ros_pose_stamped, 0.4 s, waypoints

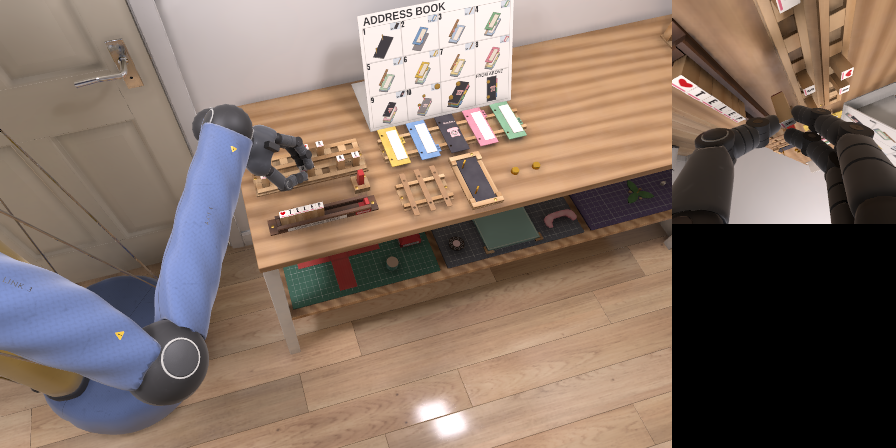R 729 35 107, 64 3 -77, 32 90 30, 7, tips 0 -15 176, 15 18 178, -15 11 176. Base. Camera 667 -684 1067, 10 50 -86, 98 -22 -2
pose: {position: {x: 0.7291, y: 0.0351, z: 0.1070}, orientation: {x: 0.206, y: 0.917, z: 0.090, w: 0.329}}
gripper: {position: 0.0068}
thumb: {thumb_x: 0.0000, thumb_y: -0.0149, thumb_z: 0.1755}
index: {index_x: 0.0152, index_y: 0.0177, index_z: 0.1780}
middle: {middle_x: -0.0152, middle_y: 0.0110, middle_z: 0.1758}
base: {forward: 0.0000, left: 0.0000, turn_left: 0.000}

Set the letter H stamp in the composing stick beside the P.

pose: {position: {x: 0.7725, y: -0.0439, z: 0.1066}, orientation: {x: 0.201, y: 0.919, z: 0.103, w: 0.322}}
gripper: {position: 0.0000}
thumb: {thumb_x: 0.0000, thumb_y: -0.0095, thumb_z: 0.1735}
index: {index_x: 0.0152, index_y: 0.0093, index_z: 0.1752}
middle: {middle_x: -0.0152, middle_y: 0.0107, middle_z: 0.1754}
base: {forward: -0.0001, left: 0.0000, turn_left: 0.000}
